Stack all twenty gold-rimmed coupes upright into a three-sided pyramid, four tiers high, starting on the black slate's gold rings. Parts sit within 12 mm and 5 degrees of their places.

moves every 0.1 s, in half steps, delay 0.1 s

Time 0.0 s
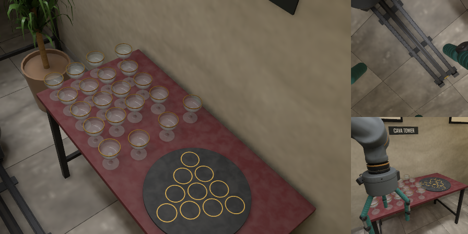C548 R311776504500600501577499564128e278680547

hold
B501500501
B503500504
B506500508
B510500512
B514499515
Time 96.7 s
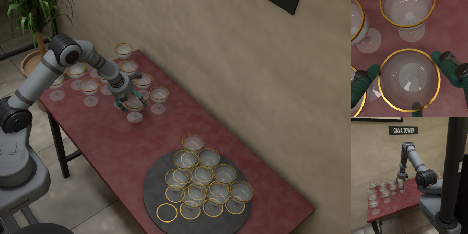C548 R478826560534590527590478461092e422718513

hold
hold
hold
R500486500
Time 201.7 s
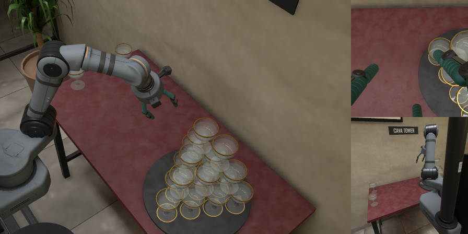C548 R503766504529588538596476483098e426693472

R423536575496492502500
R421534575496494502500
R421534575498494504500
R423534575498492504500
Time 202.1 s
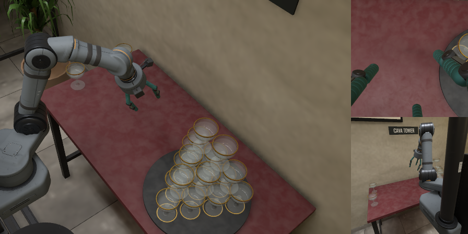C548 R485775522525589537597477489098e412692480

R423534575496492502500
R423534575496492502500
R421534575498492502500
R423534575498494502500
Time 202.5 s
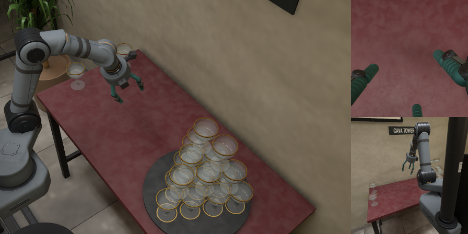C548 R470782537522591536598479495098e407692485

R423534575498494500500
R421536575498492500500
R423534575498492502500
R423534575498494502500
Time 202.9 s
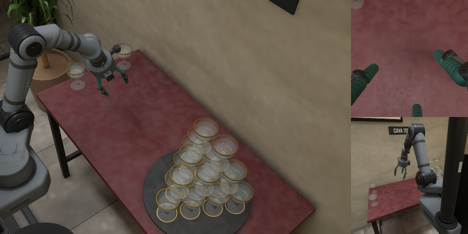C548 R452790555519592535598480501098e400694495

R423534575498494502500
R421534575498492502500
R423534575498492502500
R423534575498494500500
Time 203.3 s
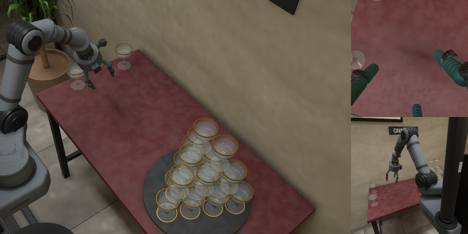C548 R435798571516593534598481506098e395699505

R423534575498494500500
R421534575498492502500
R423534575498492502500
R423534575
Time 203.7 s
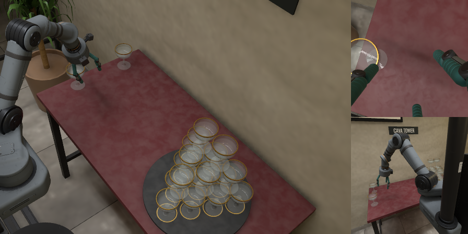C548 R421804586513594532598482510098e391705515

R425532571500496500500
R432530565
R446524554
R461518539
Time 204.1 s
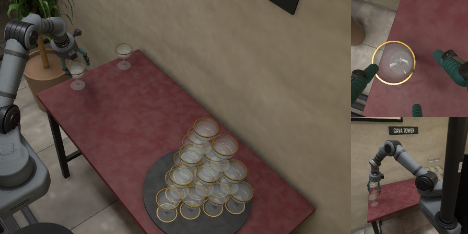C548 R405812602513594531598483513098e383716528

R477510523
R490504510
hold
hold
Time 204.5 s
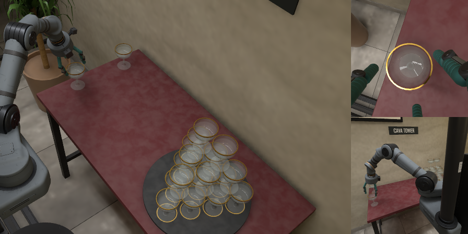C548 R401813605513594531598482513098e381719530

hold
R504522506500500500504
R507546514
R509552518
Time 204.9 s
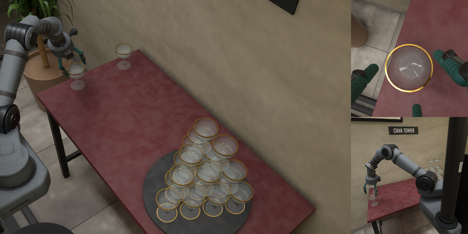C548 R402816606513594531598483513099e381720531

R507542516
R504530510
R502522506
hold
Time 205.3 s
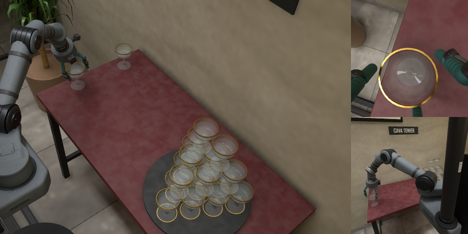C548 R404825609513594531598482513102e383727536

hold
hold
R498500500
R500500500500500500475
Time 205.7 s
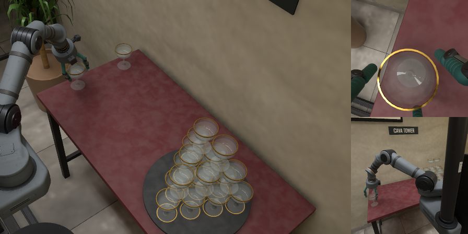C548 R404826609513594532598482513102e383727536

R500500500
R500500500
hold
hold
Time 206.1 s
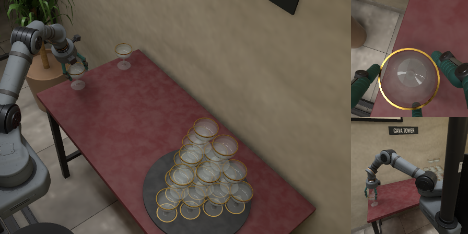C548 R403826609513594532598482513092e383727536

hold
hold
hold
R500496500
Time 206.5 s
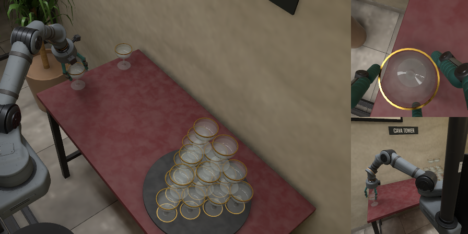C548 R403826609513594532598482513092e383727536

R500476500
R504450496
R519432475
R538428453
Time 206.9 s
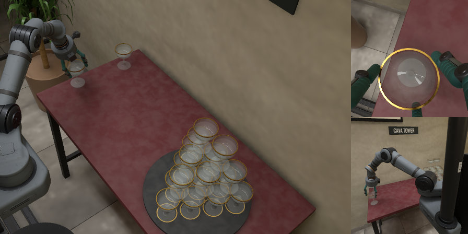C548 R404819608513594532598482513092e383724534

R554438432500502500500
R563450420500504500500
R567462413498506502500
R569466411496508500500
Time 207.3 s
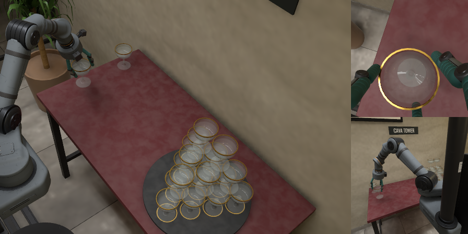C548 R417805591513594533598482510091e388708519

R571470411498510500500
R569470411498510500500
R571470411498510500500
R571470411498510500500
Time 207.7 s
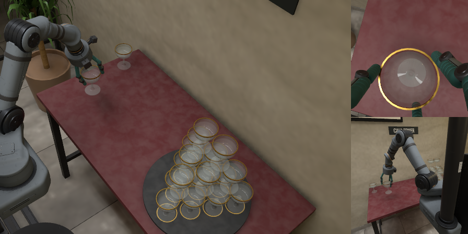C548 R431799572516594531598482504091e393699506

R571470411498510500500
R569468411498510500500
R569468409498510500500
R571470409498510500500
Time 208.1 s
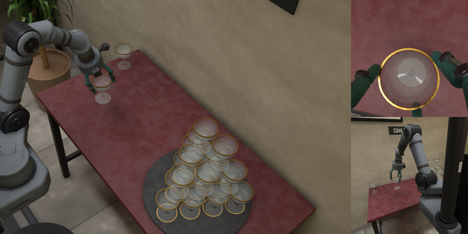C548 R444793555518594530598482497091e396695497

R571470411498510500500
R571470411498510500500
R569470409498510500500e515494467
R569470409498510500500
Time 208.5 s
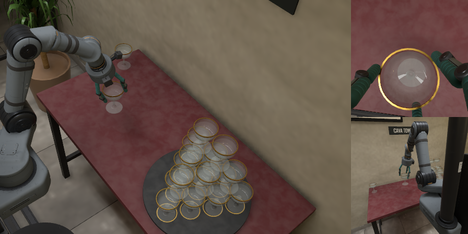C548 R460785534520594529598483490091e400691485

R569468411498510500500
R571470411498510500500
R571470411500510500500
R569470411500510500500
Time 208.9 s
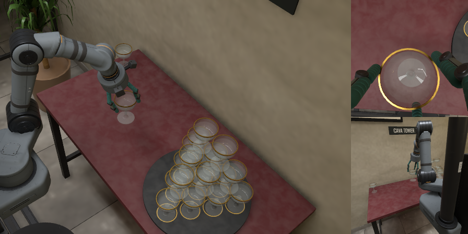C548 R473780517521594527597483484091e404691481

R569468411500510500500
R569470411500510500500
R567470411500510500500
R567470413498510500500
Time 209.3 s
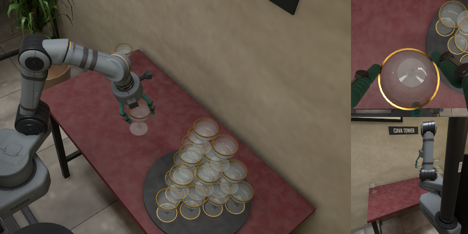C548 R489772495523594526596483476091e415691473

R567470413498510498500
R569470413500510498500
R569470411500510498500
R569470411500510500500
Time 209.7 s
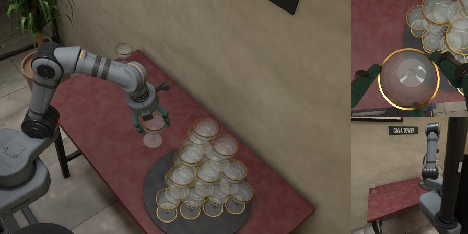C548 R501766479525594523594483470091e423691468

R567470413500510500500
R567470415500510498500
R571472415502508498500
R575474421502506498500
